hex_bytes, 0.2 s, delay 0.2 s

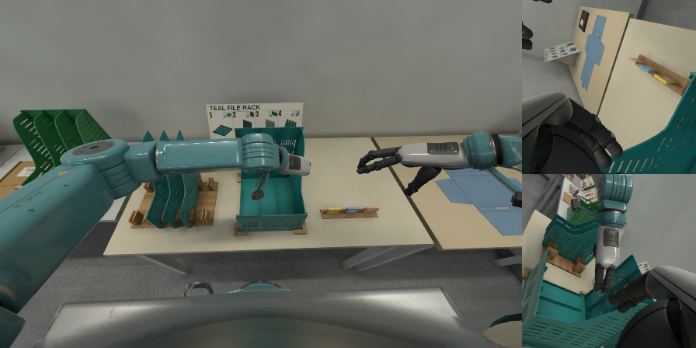R 298 341 240, -15 98 10, -87 -18 45, 96, tips 15 -12 123, 21 106 124, 4 106 125. L 93 433 335, -2 86 52, -100 -1 -3, 18, tips 15 -30 125, 21 -63 126, 4 -63 125. Base. Camera 681, 0 80 60, 100 0 0

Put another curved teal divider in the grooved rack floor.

80080080080080080000080080080080080080080080080080DA5E7FA800800800D11800800800800800800800800800800800800
